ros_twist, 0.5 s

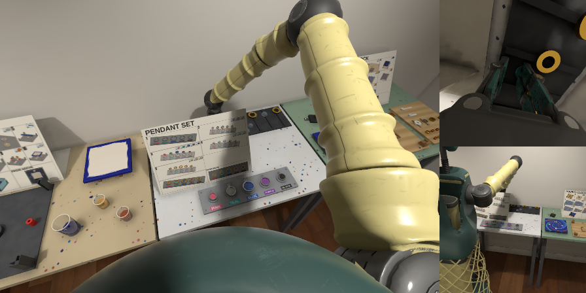R 814 -196 851, 1 -1 -100, 100 1 1, 28. Base. Head -16 51. Camera 123 -22 1639, 60 -17 -78, -28 -96 0

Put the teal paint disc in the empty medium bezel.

twist: {linear: {x: -0.013, y: 0.001, z: 0.003}, angular: {x: 0.01, y: 0.06, z: 0.00}}
gripper: {position: 0.028}
cmd_vel: {linear: {x: 0.000, y: 0.000}, angular: {z: 0.000}}
head: {pan: 0.00, tilt: 0.00}
